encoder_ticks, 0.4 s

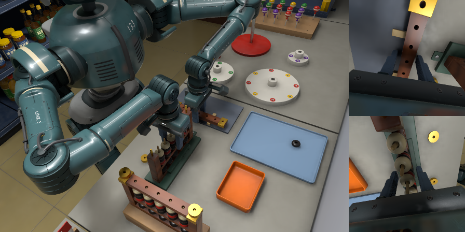R joints 90 26 -90 117 -90 89 -9, 353 -46 93, 0 1 -100, -98 -17 0, 42. L joints 94 44 -110 133 80 -76 101, 306 140 23, 0 0 -100, 18 -98 0, 42. Torso joints 376. Base. Camera 743 -386 744, -51 47 -72, 74 67 -8
3074,2349,1022,3381,1024,3062,1943,42,3114,2543,798,3563,2956,1186,3194,42,376,0,0,2048

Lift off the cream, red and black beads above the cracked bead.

3090,2348,1038,3382,1047,3077,1944,14,3135,2549,818,3572,2989,1170,3191,42,376,0,0,2048
